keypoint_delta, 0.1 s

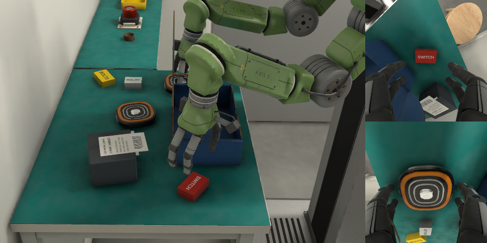R 12 725 1274, -19 98 -2, 9 0 -100, 126, tips 18 -73 147, 18 72 147, -18 72 147, -18 -72 147. L 37 638 783, -9 99 6, -56 0 -83, 87, tips 18 52 147, 18 -51 147, -18 -51 147, -18 51 147. Base. Camera 749, 1 57 82, 100 -2 0

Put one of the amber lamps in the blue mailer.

R502504501498500500500500500t500501500i500500500m500500500r500500500 L501500500500499500500499500t500500500i500500500m500500500r500500500 B500500500
